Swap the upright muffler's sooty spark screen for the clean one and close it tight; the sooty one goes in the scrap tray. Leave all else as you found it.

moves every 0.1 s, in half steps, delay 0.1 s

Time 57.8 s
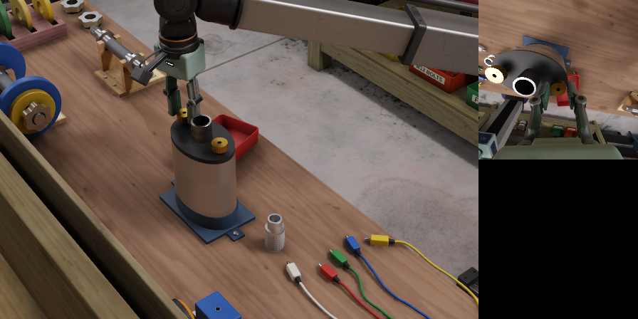C538 R471702540500600500426500567031e495651543

R500500500500588500500
hold
hold
hold
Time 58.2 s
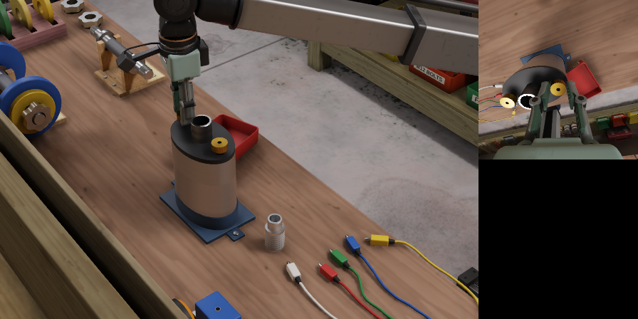C538 R471702540500600500465500594031e495651543

hold
hold
R501500502500500500492
hold
hold
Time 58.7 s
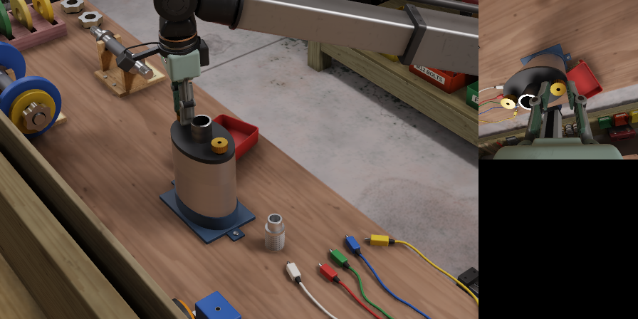C538 R471702540500600500466500594031e495651543

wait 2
R500500500
R500500500500474500500
R500500500500430500500
R500500500500388500500
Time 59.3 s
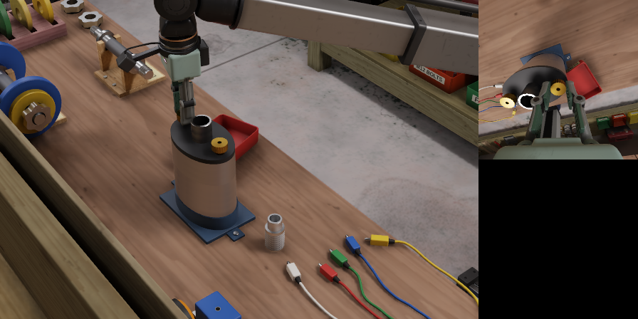C538 R471702540500600500461500592028e495651543

R500500500500362500500
R500500500500350500500
R500500500500344500500
R500500500500342500500
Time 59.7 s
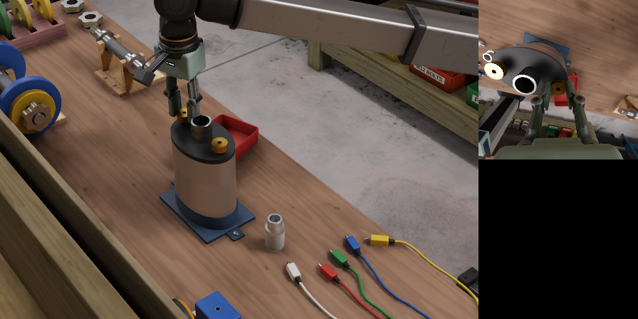C538 R471701540500600500411500545028e495651543

R500500500500342500500
R500500500500342500500
R500500500500344500500
R500500500500344500500
